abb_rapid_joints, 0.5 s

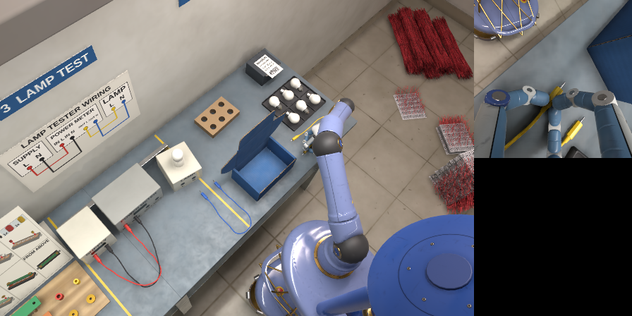R joints 11 60 -46 81 57 91 -105, 481 -197 6, -5 56 -83, 82 49 28, 8, tips 0 -15 132, 7 4 128, -10 8 131. Torso joints 457. Base. Camera 68 539 1437, 33 -29 -90, -54 -84 7
MoveAbsJ [10.8,60.4,-45.6,80.8,56.9,91.3,-104.6], vmax, fine, tool0;
g_MoveTo 7.5;
Set_thumb [0.0,-14.5,132.0];
Set_index [7.0,4.1,128.1];
Set_middle [-9.5,8.2,131.1];
Set_torso [457.2];
Set_base [0.0,0.0,0.0];

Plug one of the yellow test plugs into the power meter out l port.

MoveAbsJ [10.8,57.4,-45.9,80.7,55.3,93.4,-103.4], vmax, fine, tool0;
g_MoveTo 0.0;
Set_thumb [0.0,-10.3,129.0];
Set_index [8.9,4.9,130.1];
Set_middle [-9.5,2.5,128.3];
